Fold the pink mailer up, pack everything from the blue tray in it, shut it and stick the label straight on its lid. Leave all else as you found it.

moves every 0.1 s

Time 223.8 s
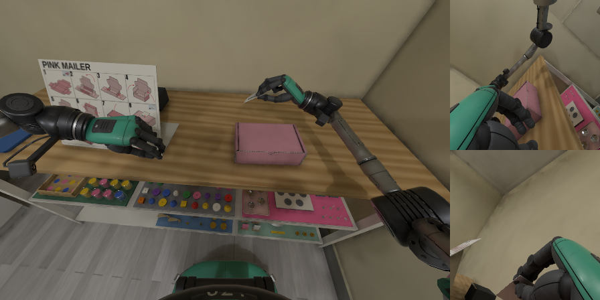C548 R533562370412539525466409523000t515542624i523552626m507552624r490543556l478542551e591573275 L455573315542589519409541507015t515468624i524439625m506438625r490460566l479461560e372531237 E500541

R517505464503490500500 L534500527500501500500
R516505463503490500500 L533500527
R515505463503490501500 L533500526501501500500
R516505463503490501500e506510482 L533500526
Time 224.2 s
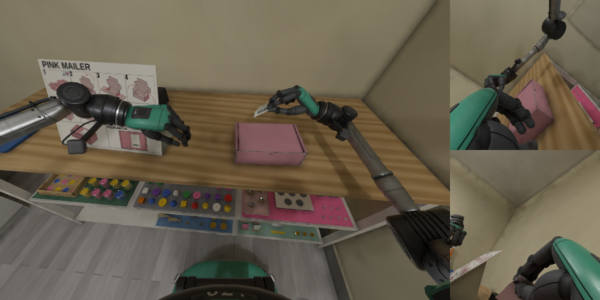C548 R539564354409538514463408514000t515542624i523552626m507552624r490543556l478542551e596577266 L470573326542589518409541509015t515468624i524439625m506438625r490460566l479461560e377540254 E500541

R516505463503490501500 L533500526501501500500
R516505463502490501500 L534501527e522508536
R515504466502490501500e502507484 L534501527e524505535
R509502478502493500500e497508492 L533500526500501500500e526505533
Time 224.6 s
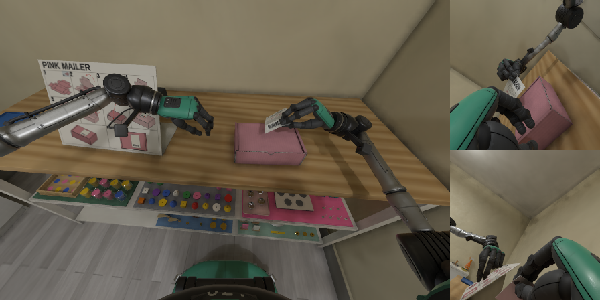C548 R545566339407537504463407506000t515542624i523552626m507552624r490543556l478542551e599581258 L485574338542589517409541510015t515468624i524439625m506438625r490460566l479461560e387545271 E500541

L533501526e529506532
L533501527e530503529
L533501527501501500500e532501528
L533500526
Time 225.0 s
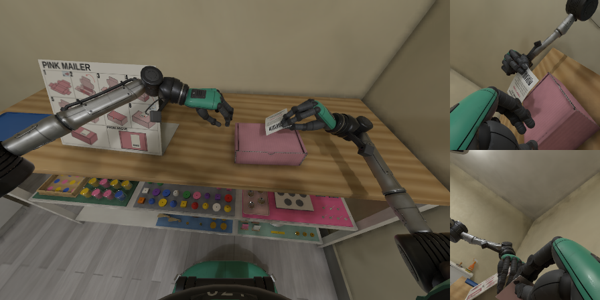C548 R546566338407538503462407505000t515542624i523552626m507552624r490543556l478542551e598581257 L500574349543589516410541512015t515468624i524439625m506438625r490460566l479461560e400546284 E500541

L531500524
L519500515501500500500
hold
hold
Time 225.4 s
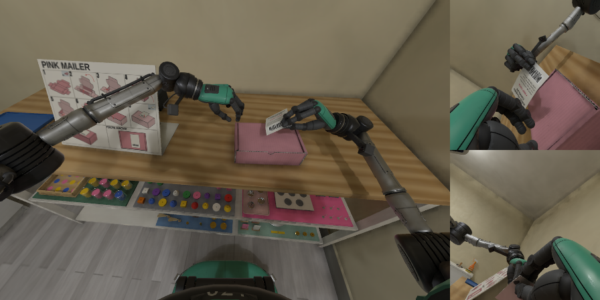C548 R546566338407538502463407505000t515542624i523552626m507552624r490543556l478542551e598581257 L506574355543589517410541513015t515468624i524439625m506438625r490460566l479461560e410547290 E500541

hold
R499510502498500502500 L500500500
R498520505496500504500
R498522505495500504500
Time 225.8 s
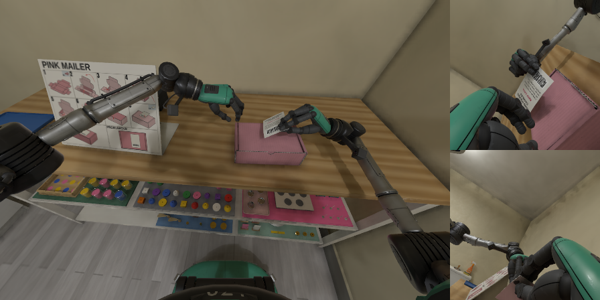C548 R545571339406534501466406508000t515542624i523552626m507552624r490543556l478542551e596583258 L506575355543589517410541513015t515468624i524439625m506438625r490460566l479461560e409547290 E500541

R499519502496500503500
R500517500496500502500
R500516499496500500500
R500513499496500500500
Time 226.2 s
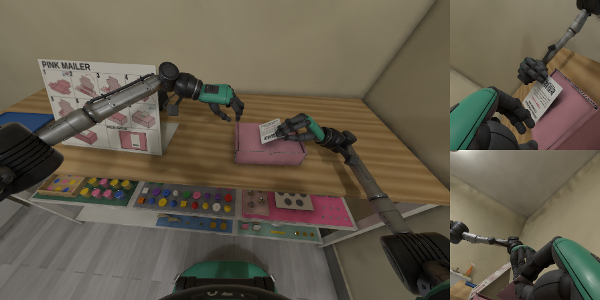C548 R545579339405532499468406514000t515542624i523552626m507552624r490543556l478542551e593585258 L506574355543589517410541513015t515468624i524439625m506438625r490460566l479461560e410547290 E500541

R500511500497500500500
R499507500
hold
hold
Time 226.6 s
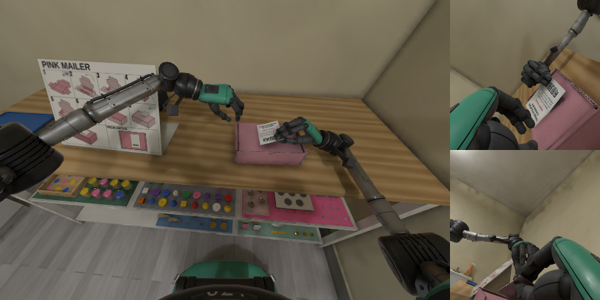C548 R545581339405532499468406516000t515542624i523552626m507552624r490543556l478542551e593585258 L506574355543589517410541513015t515468624i524439625m506438625r490460566l479461560e410547290 E500541

hold
L516501502
L532502504
L539502504e528498513
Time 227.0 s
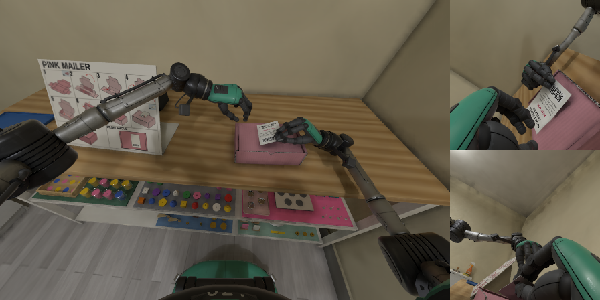C548 R545581339405532499468407516000t515542624i523552626m507552624r490543556l478542551e593585258 L515575356543589517410541513015t515468624i524439625m506438625r490460566l479461560e415547293 E500541

L539502504e528497512
L538502504e530498511
L538503504e532499509
R500499500 L538501504e533498508
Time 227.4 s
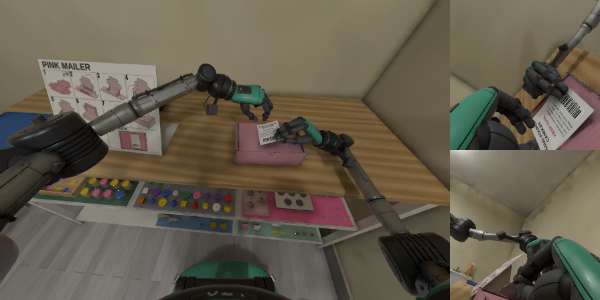C548 R545581339405532499468407516000t515542624i523552626m507552624r490543556l478542551e593585258 L532576358543589517410541513015t515468624i524439625m506438625r490460566l479461560e428546298 E500541

Rt500520491m498490495 L535504503e532499506
L522509502e520503502
L507512501e507506500
Rm500492496 L499514500e501508498
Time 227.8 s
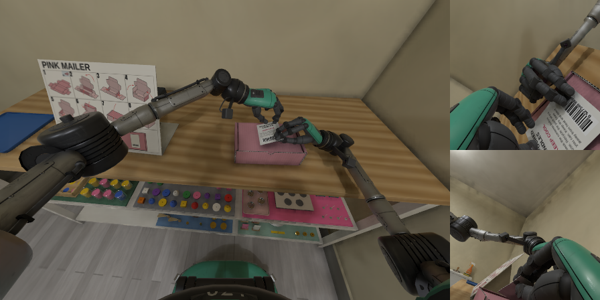C548 R545581339405532499468407516000t514542623i523552626m505552625r490543556l478542551e592585258 L539581359542589517410541513015t515468624i524439625m506438625r490460566l479461560e437547299 E500541

R499500500 L499512500500500499500e501507498
R500501500 L500510500
R501502500 L500510500
Rm500491495 L500507500
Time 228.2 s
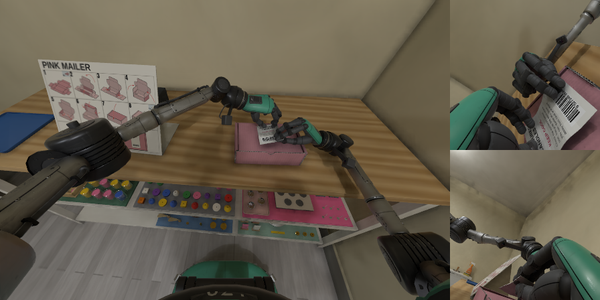C548 R545582340405532499468407516000t514542623i523552626m506552625r490543556l478542551e592585258 L539585359543589517410542513015t515468624i524439625m506438625r490460566l479461560e438550298 E500541

R500501500 L500506499
L500505499
Rm499490495
R500500501
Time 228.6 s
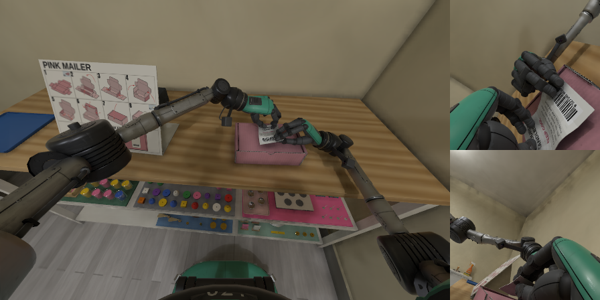C548 R545582340405532499468407516000t514542623i523552626m506552625r490543556l478542551e593585258 L539586359543589517410542513012t514466624i524439625m506438625r490460566l479461560e438550298 E500541

Lt501503501
hold
Lt502504501
Lt502504502
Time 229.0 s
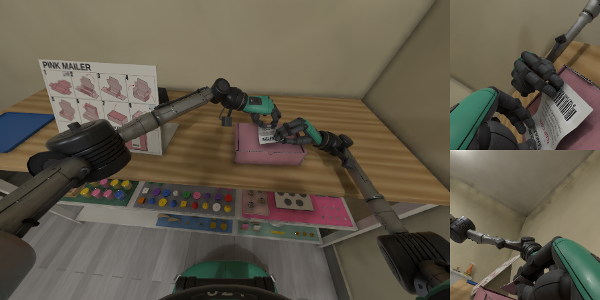C548 R545582340405532499468407516000t514542623i523552626m506552625r490543556l478542551e592585259 L539586359543589517410541513012t514466624i524439625m506438625r490460566l479461560e438550298 E500541

Lt502505502
hold
Lt502505501
Lt503506501
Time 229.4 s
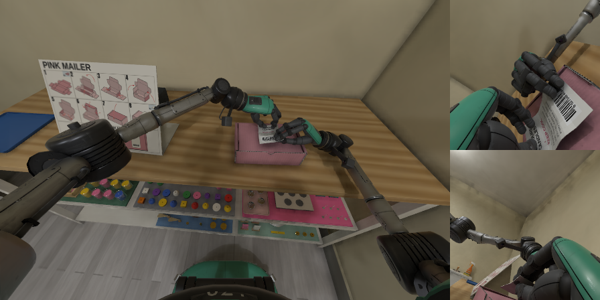C548 R545582340405532499468407516000t514542623i523552626m506552625r490543556l478542551e592585259 L539586359543589517410541513013t514466624i524439625m506438625r490460566l479461560e438550298 E500541

hold
R500499501t500510496i499494497m499495497
R500498502t499500500i500499500m500499500 Lt503506501
R500497502t500499500i500501500m500501500 L500505500t503507502
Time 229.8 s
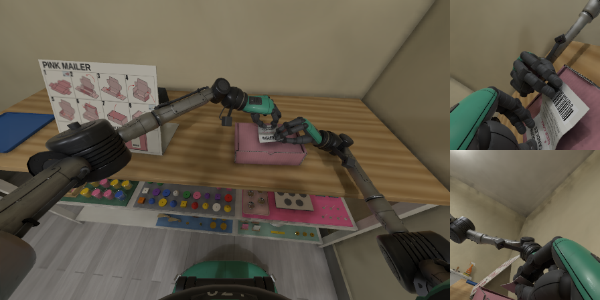C548 R545581340405532499468407516000t515541624i523552626m506553625r490543556l478542551e592585259 L539586359543588517410542513013t515467624i524439625m506438625r490460566l479461560e438550298 E500541

Rt500498500i499502500m500502500
R503499500t500498500i500502500m500503500
R509499499t500497500i500503500m500503500
R514498499t500492500i500508500m500507500r500499504l501498502 Lt503508502
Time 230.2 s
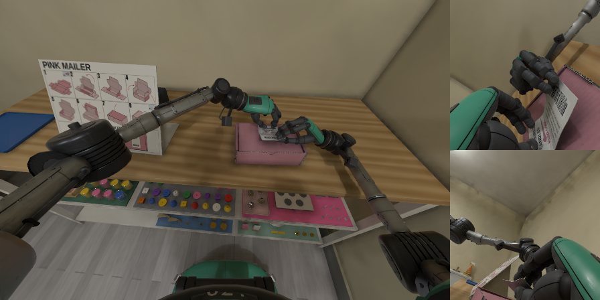C548 R547581340405532499468407516004t513537624i523555626m506556625r490543556l478542551e593585259 L540586359543588517410542513012t516466624i524439625m506438625r490460566l479461560e438550298 E500541

R517497499t501491500l500499503e509494499
R518495499t503492500i501506500r500498507l501498506 Lt501510502
R520495499i501502500r500500504l500499504 L500505500
R520495499t505499500r500501503 Lt499512502
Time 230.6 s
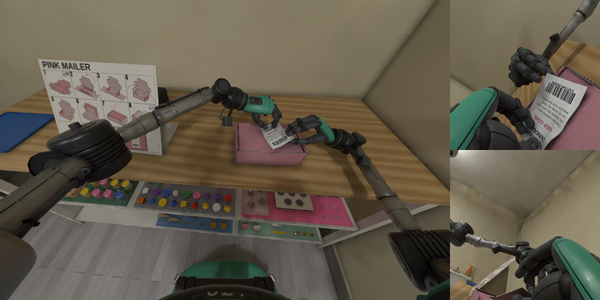C548 R555579340405532499468406516019t515527624i524562626m506561625r490541563l478540556e596582259 L540586359544588517410542513011t518465624i524439625m506438625r490460566l479461560e438550298 E500541

R518494499t503503500r500500502l500500502 Lt498512502
R512496500t500504500 Lt498512502
R506498501t499504500 Lt498512501
Rr500499501l500500501 Lt498513501
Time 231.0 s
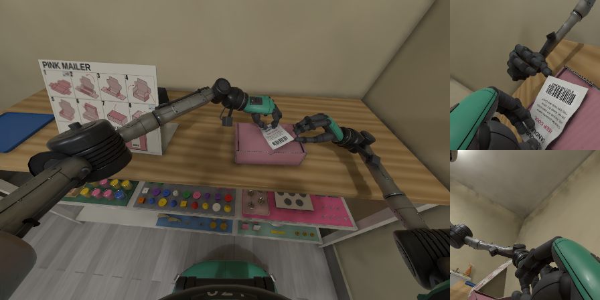C548 R560577339405532499468406516015t516531624i524562626m506561625r490541564l478540558e598581259 L540586359543588517410542513013t517466624i524439625m506438625r490460566l479461560e438550298 E500541

Rr500499501 Lt497513502
Rr500499501
Rr500500501l501500501
R499501501i500501499m500501500 Lt497513502
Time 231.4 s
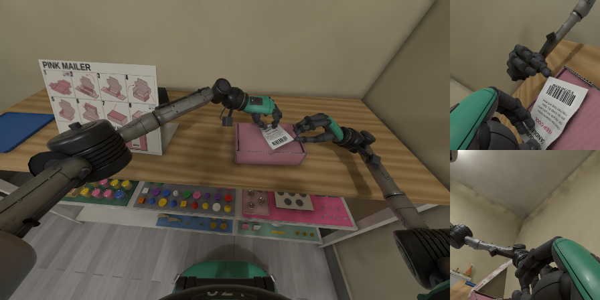C548 R560577339405532499468406516015t515531624i524562626m506561625r490540566l479540559e598581260 L540586359544588517410542513013t516467624i524439625m506438625r490460566l479461560e438550299 E500541

R501501502t500497500i500503499m500504500l501499501 Lt497513502
R503502503i500503500
R503503505500498498500 Lt497514502
R501504507501493495500
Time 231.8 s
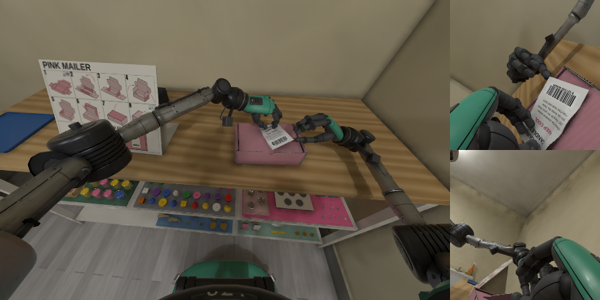C548 R561578341406534496466407515021t515529624i524565625m506565625r490541566l479539560e597580262 L540586359544588517410542513014t516467624i524439625m506438625r490460566l479461560e438550299 E500541

R500504507503490494500 Lt497514502
R499504507503489493500
R499504507502489493500
R499504507503490493500
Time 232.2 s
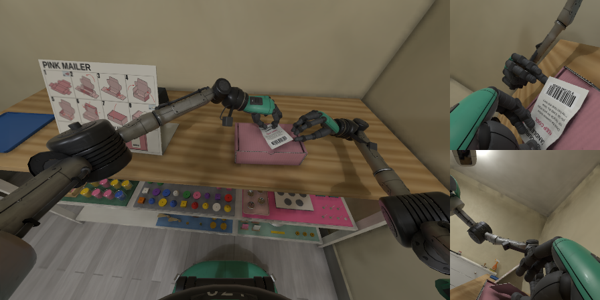C548 R561581343411543483456410504021t515529624i524565625m506565625r490541566l479539560e593573274 L540586359544588517410542513014t515468624i524439625m506438625r490460566l479461560e438550299 E500541

R499503505502492494500 Lt497514502
Lt497514503
hold
hold
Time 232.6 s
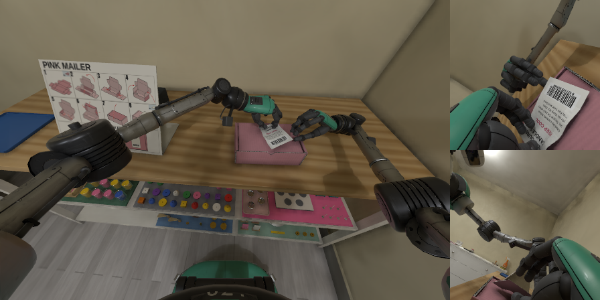C548 R561581343414547479452412501021t515529624i524565625m506565625r490541566l479539560e591568279 L540585359544588517410542513014t515468625i524439625m506438625r490460566l479461560e438550299 E500541

R500500501 Lt497514502
hold
R493500500
R484500499t500501500i500499500m500499500
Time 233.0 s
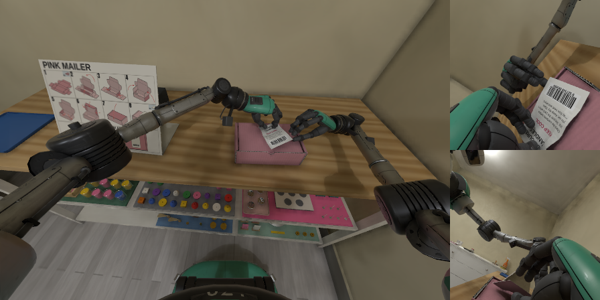C548 R558581343414547479452412501021t515529624i524565625m506565625r490541566l479539560e591569278 L540585359544588517410542513015t514468625i524439625m506438625r490460566l479461560e438550299 E500541

R482500498t500503500i500498500
R486500498t500501500i500499500m501500500 Lt498514501
R492501499t500504499i500498499m500499499
Rt501510497i499495498m500495498r500500498l500500498
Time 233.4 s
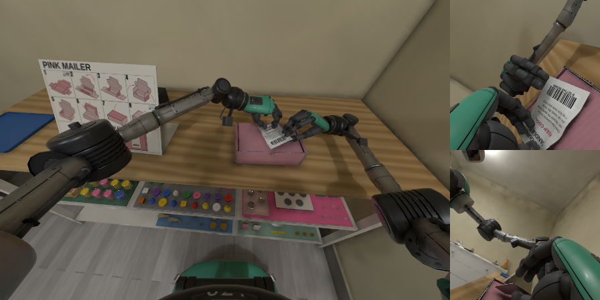C548 R553581342414547479452412501017t515532624i524562625m506564625r490540566l479539560e591573276 L540585359544588517410542513015t514468624i524439625m506438625r490460566l479461560e438550299 E500541

Rt500499500i500501500m500501500r499500500l500501500 L498506502
Rt500503499i500498500m500499500r500500499l500500499
Rt499497502i501501502m500500502r500500501l500500501
Rt499501501i500497501m500497501 Lt499513501
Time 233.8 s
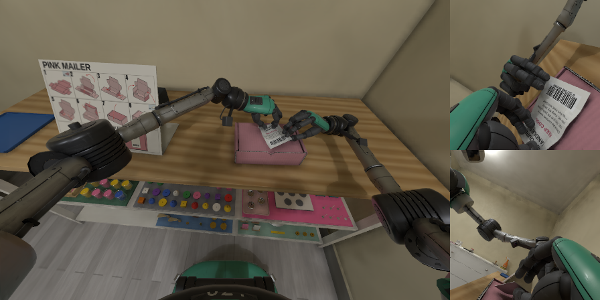C548 R553581342414547479452412501013t515534624i524561626m506562625r490540565l479539559e591573275 L540585359544588517410542513015t514469624i524439625m506438625r490460566l479461560e438550299 E500541

Ri500496500m500496500
Rt500504501i500493500m500495500 Lt499513502
Rt500504500i500494500m500495500
Rt500505500i500494500m500495500 Lt499512502
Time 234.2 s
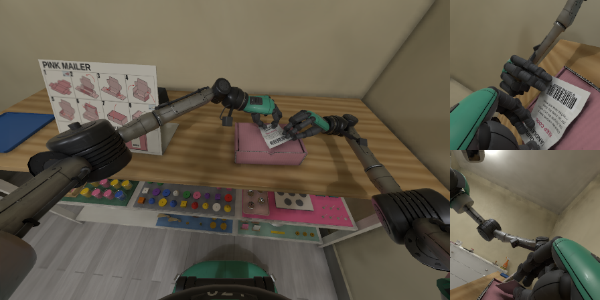C548 R553581342414547479452412501003t515537625i524554626m506557625r490540566l479539560e591573275 L540585359544588517410542513015t514469624i524439625m506438625r490460566l479461560e438550298 E500541

Rt500506500i500495500m500495500
Rm500495500
Rt500503499i499497499m500499499 Lt500511502
Rt501511495i498493497m499495497r500500498l500500498
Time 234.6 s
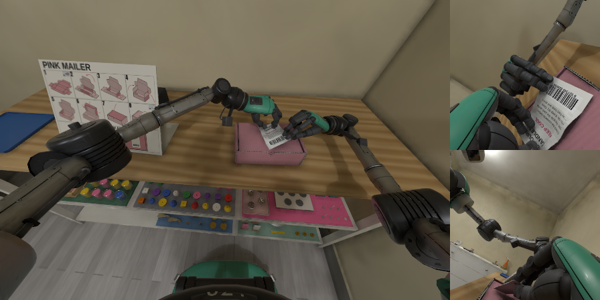C548 R553581342414547479452412501000t515539625i524552626m506554625r490540566l479539560e591573275 L540586359544588517410542513015t514469624i524439625m506438625r490460566l479461560e438550298 E500541

Rt502519491i497490495m499492495r500500497
Rt503521490i497490495m499491495l501500497
R500500500t503521491i497490496r500500497l501501497 Lt500510502
Rm499491496r500500497 L499501501
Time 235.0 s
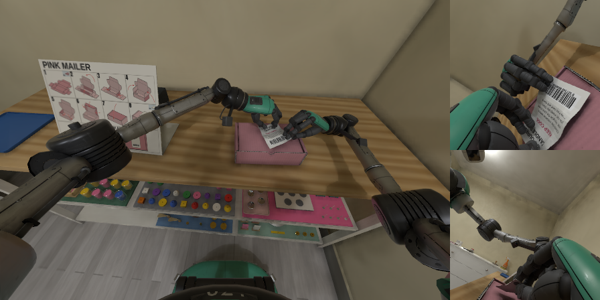C548 R553581342414547479452412501000t514541623i523551625m506553624r490540562l479540556e591573275 L540585359543588517410542513015t515468624i524439625m506438625r490460566l479461560e438550298 E500541

Rt503519492r500500497l500500498 L499496501
R498500500500503501500r500500497l500500498 L497488501
R495499497499507503500l500500498e509511482 L495482500t501505501
R494498495499510504500r500501497l500501498e511514475 L497485499t501495500
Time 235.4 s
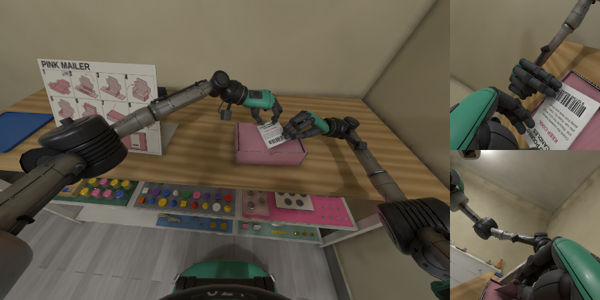C548 R552581341412544485454411505000t514541624i523551625m505552625r490540559l479540553e593575271 L539580359543589517410541513024t515478626i524439625m506438625r490460566l479461560e437548298 E500541

R494499494499510504500 L499493499t500492499
R494500495499510504500 Lt500492498
R493502496499510505500r499501499l500501498 Lt500495499
R493503497499510505500
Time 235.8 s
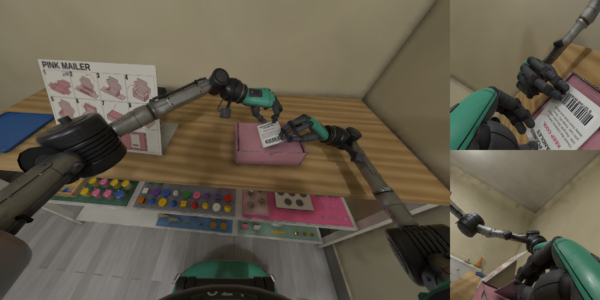C548 R549581340408539498461409513000t514541624i523551625m505552625r490542557l478541552e595582261 L539579359543589517410541513015t515469624i524439625m506438625r490460566l479461560e436547299 E500541

R493503497498510504500
R495501497499507503500r500501499
hold
R499500500
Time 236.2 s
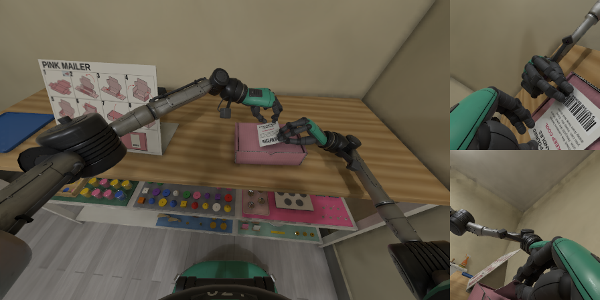C548 R547581339407536505466408517000t514541624i523551625m505552625r490542556l478541551e595585254 L539579359543589517410542513015t515468625i524439625m506438625r490460566l479461560e436547299 E500541

hold
hold
hold
hold
R500500499
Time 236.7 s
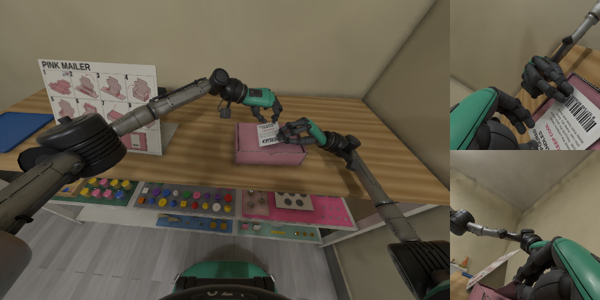C548 R547581339407536505466408516000t514541624i523551625m505552625r490542556l478541551e595585255 L539579359543589517410541513015t515468625i524439625m506438625r490460566l479461560e437547299 E500541

hold
hold
L496497498497489502500t500501500i500499500m500499500
L492494496493478503500t500503500i500497500m500497500e471476500
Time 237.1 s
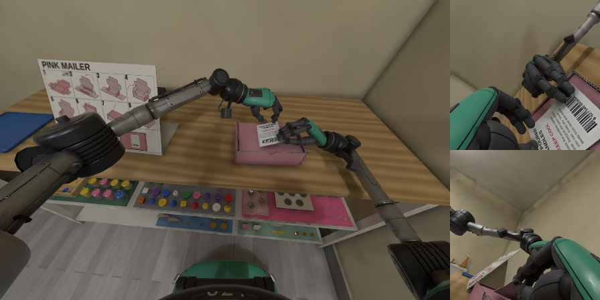C548 R547582339407536505466408517000t514541624i523551625m505552625r490542556l478541551e595585254 L538579359541590518409540506015t515468625i524438625m506438625r490460566l479461560e434546299 E500541

R499499499 L490492495492474503500i500497500
L490493495492475503500
Rt502518492i497489495m500491495 L493494495493476502500t500503500i500497500m500497500
L495496495493478502500e497461498
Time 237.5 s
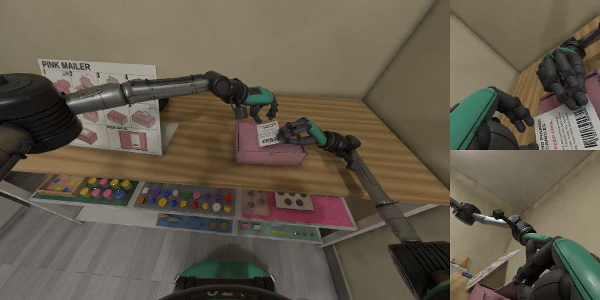C548 R547581339407536505466408516000t514541624i523551625m505552625r490542556l478541551e595585254 L533576357529593521412535468021t515471625i524435625m506435625r490460566l479461560e426528299 E500541

L496498495492477502500t500504500i500496500m500496500e502477499
L497499496492475503500
L499499497492474503500t500504500i500496500m500496500
L500498497492473503500
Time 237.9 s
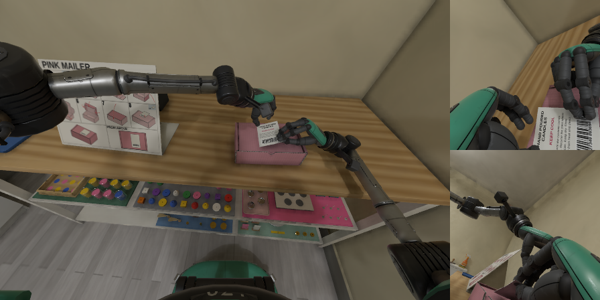C548 R547581339407536505466408516000t514541623i522550625m505552624r490542556l478541551e595585254 L531576355518596519428526435029t515475625i524431625m506431625r490460566l479461560e427521299 E500541

L501499496492473503500t500504500i500496500m500496500
L501501496492473503500
L500502497492473503500t500504500i500496500m500496500e526493503
L500504497492474503500
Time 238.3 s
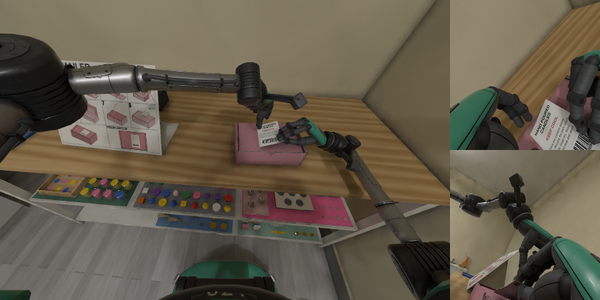C548 R547581339407536505466408516000t514541623i522550625m505552624r490542556l478541551e595585254 L531577354508599513459515410038t515479625i524427625m506427625r490460566l479461560e436520300 E500541

L501507497492474503500
L502511497491473504500
L502514498493479503500
L501516499
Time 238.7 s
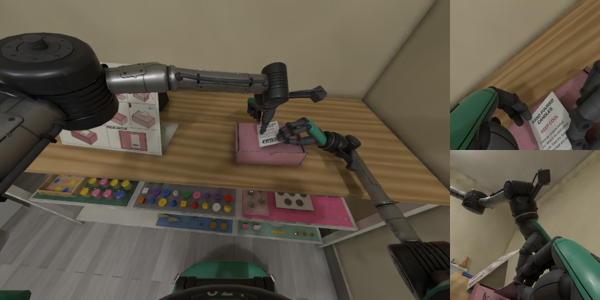C548 R547581339407536505466408516000t514541623i522550625m505552624r490542556l478541551e595585254 L531581352501600503494503400041t515481625i524425625m506425625r490460566l479461560e448521301 E500541

L500515499499498501500e506504500
R499500500 L499512500
R499501500 L500509500
L501509499
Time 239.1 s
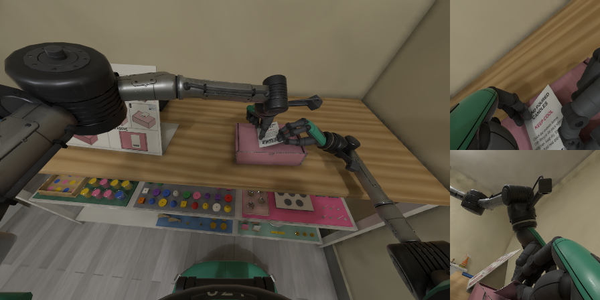C548 R547582339407536505466408516000t514541624i522550625m505552624r490542556l478541551e595585254 L531587353500600502496502400041t515481625i524425625m506425625r490460566l479461560e449523301 E500541

R500500500 L501507499
hold
hold
R501499500t501510497i499495498m500496498
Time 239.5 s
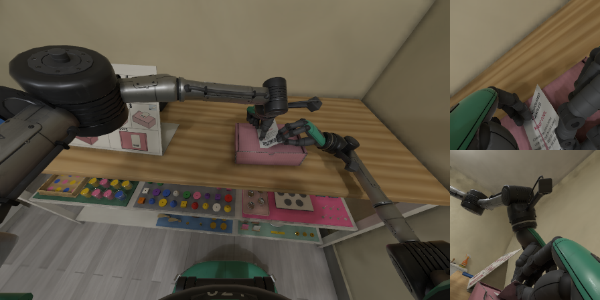C548 R547582339407536505466408516000t514541624i522550625m505552624r490542556l478541551e595585255 L531587353500600502496502400041t515481624i524425625m506425625r490460566l479461560e450524301 E500541

R501498500t500499500i500499500m500499500
R502497500i500501500m500501500
R503497500 Lt499501500
R507497499i500501500
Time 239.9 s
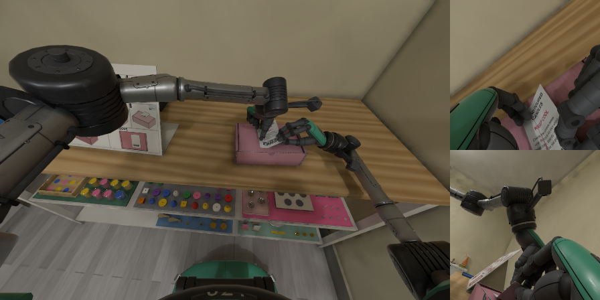C548 R547581339407536505465408516000t512537624i522550625m505552624r490542556l478541551e595585255 L531587353500600502496502400041t515481624i524425625m506425625r490460566l479461560e450524301 E500541

R512497498t501501499i500502500m500502500
R515496498t503495499i500511500m500508500r500499502l500499501 L499505500
R516494498t504500499i500506500m500503500r500498503l501498502 Lm501499501
R514492499t505498499i501508500m501505501r500497503l501498505 Li499498501
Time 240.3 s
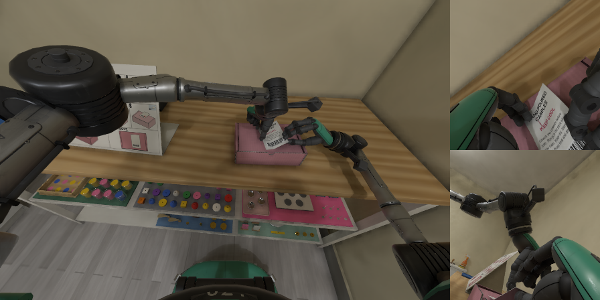C548 R552580338407536505466408516011t512532624i522558625m505558624r490541558l478540552e597584254 L532588352500600502496502400041t515482624i524427625m506425625r490460566l479461560e450524301 E500541

R511490500t505501500i501502500m501501501r500499505
R508488501l500500503 Lt499499500i499496502
R507488502t505503500r500501503 Lt500499500i500496501m500499500
R505492501t505503500l500500501 Li500496501m499499500
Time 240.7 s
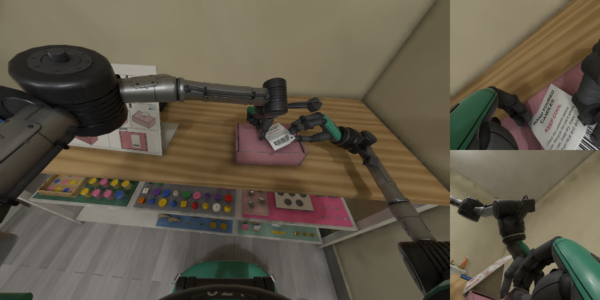C548 R556575339407536505466408516012t516532624i523560625m506559625r490540562l478539556e599583255 L531587353501600503496503400041t514482624i523426626m507425625r490460566l479461560e449523301 E500541

Rt502502500e505498499 Lt501500500
Lt501500500
Li501497500
Rt499501500
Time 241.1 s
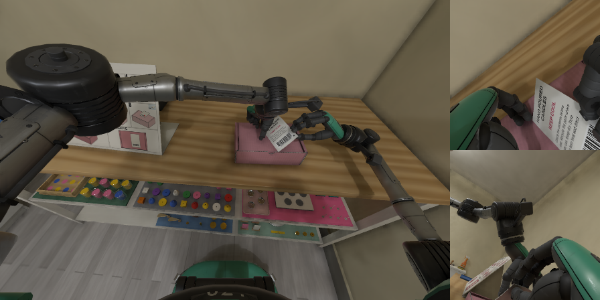C548 R556574339407536505466408516010t518534624i523560625m506559625r490541563l478539557e600582255 L531587352500600503496503400042t515482624i523426626m506425625r490460566l479461560e449523301 E500541

Rt498500500
R500501502
Rt498500500 Li500497500
hold
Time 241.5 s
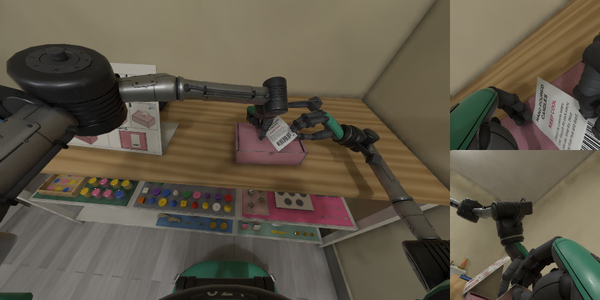C548 R556574339407536505466408516010t516534624i523560625m506559625r490541563l478539557e600582255 L531587352500600503496503400042t515482624i524425625m506424625r490460566l479461560e449523301 E500541

R501500501t498499500
Lt501500500
R500500501
Lm500500501
